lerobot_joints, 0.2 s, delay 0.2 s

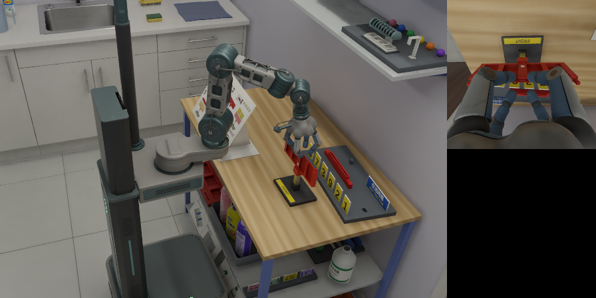R joints 9 31 -4 116 -12 59 -71, 509 -207 1039, 19 -2 -98, 74 66 13, 39, tips 0 -29 157, 29 0 157, 0 29 158, -28 0 157. Torso joints 591. Base. Camera -338 -1370 2093, 32 73 -61, 93 -38 4
{"j1.pos": 8.7, "j2.pos": 31.3, "j3.pos": -4.4, "j4.pos": 116.1, "j5.pos": -11.8, "j6.pos": 58.6, "j7.pos": -70.9, "grip.pos": 24, "thumb_x.pos": 0.0, "thumb_y.pos": -28.7, "thumb_z.pos": 157.1, "index_x.pos": 29.0, "index_y.pos": 0.0, "index_z.pos": 156.9, "middle_x.pos": 0.0, "middle_y.pos": 29.0, "middle_z.pos": 157.5, "ring_x.pos": -28.4, "ring_y.pos": 0.0, "ring_z.pos": 157.2, "t1.pos": 591.3, "forward.pos": 0.0, "left.pos": 0.0, "turn_left.pos": 0.0}

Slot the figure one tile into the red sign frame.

{"j1.pos": 10.0, "j2.pos": 30.4, "j3.pos": -3.0, "j4.pos": 110.2, "j5.pos": -9.7, "j6.pos": 52.1, "j7.pos": -72.1, "grip.pos": 16, "thumb_x.pos": 0.0, "thumb_y.pos": -22.3, "thumb_z.pos": 157.0, "index_x.pos": 22.0, "index_y.pos": 0.0, "index_z.pos": 156.7, "middle_x.pos": 0.0, "middle_y.pos": 21.1, "middle_z.pos": 156.7, "ring_x.pos": -21.0, "ring_y.pos": 0.0, "ring_z.pos": 156.8, "t1.pos": 591.3, "forward.pos": 0.0, "left.pos": 0.0, "turn_left.pos": 0.0}
